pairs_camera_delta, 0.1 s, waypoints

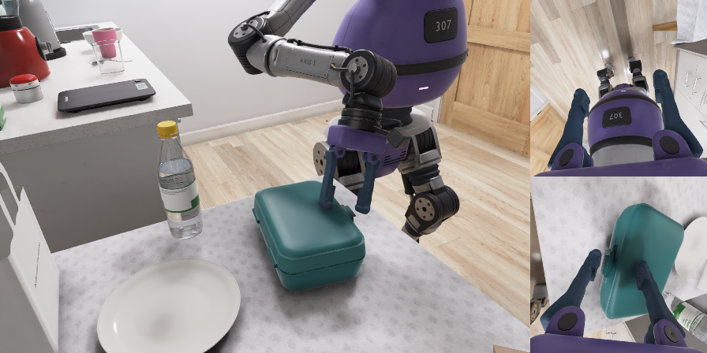R 133 42 655, -16 98 8, -93 -13 -33, 54. L 483 -411 788, 6 87 48, -91 25 -33, 100. Camera 443, -6 -87 -48

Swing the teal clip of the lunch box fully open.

R: position x=+0 y=-2 z=-1 rotation rx=+0.0 ry=+0.1 rz=-0.8 grip=+5 | L: position x=+0 y=+0 z=+0
